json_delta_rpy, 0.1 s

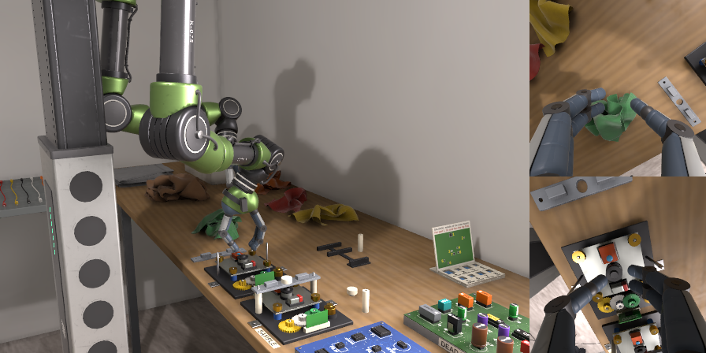R 253 -63 874, 7 1 -100, 98 -20 7, 28, tips 0 -23 145, 12 22 146, -12 22 146. L 360 172 947, 27 -5 -96, -69 -70 -16, 34, tips 0 26 145, 12 -25 146, -12 -25 147. Base. Camera -282 -1184 1330, 46 86 -22, 88 -47 -2

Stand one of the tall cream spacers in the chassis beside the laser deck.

{"right": {"position": {"x": 23.8, "y": -2.2, "z": 2.3}, "rotation": {"roll": -0.3, "pitch": -0.3, "yaw": -7.3}, "grip": 0.18}, "left": {"position": {"x": -0.4, "y": -0.1, "z": 0.2}}}
